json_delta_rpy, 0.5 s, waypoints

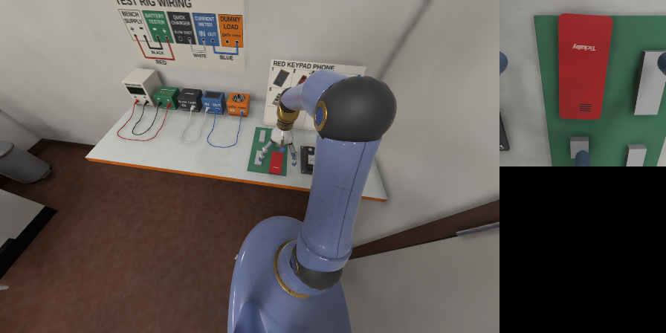R 475 55 53, -7 3 -100, 59 81 -2, 142, tips 0 -80 147, 69 40 147, -69 40 146. Base. Camera 12 155 618, 57 3 -82, 5 -100 0

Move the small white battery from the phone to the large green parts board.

{"arm": {"position": {"x": 3.3, "y": -68.2, "z": 23.8}, "rotation": {"roll": -1.2, "pitch": -11.1, "yaw": 0.3}, "grip": 0.72, "thumb": {"thumb_x": 0.0, "thumb_y": 16.4, "thumb_z": 0.1}, "index": {"index_x": -20.8, "index_y": -12.2, "index_z": 0.1}, "middle": {"middle_x": 22.0, "middle_y": -12.3, "middle_z": 0.1}}}
